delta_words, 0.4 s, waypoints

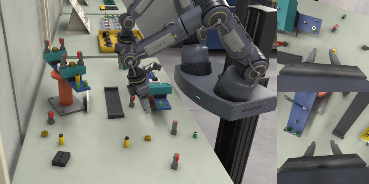R -39 565 1405, 0 100 0, -72 0 -69, 52. L 55 577 1012, 29 95 9, 32 -1 -95, 44. Base. Camera 1536, 2 45 89, 100 -4 0

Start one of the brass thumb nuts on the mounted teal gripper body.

R right 0 L left 1 down 31 near 21 cw 36 tipright 15 B500500500
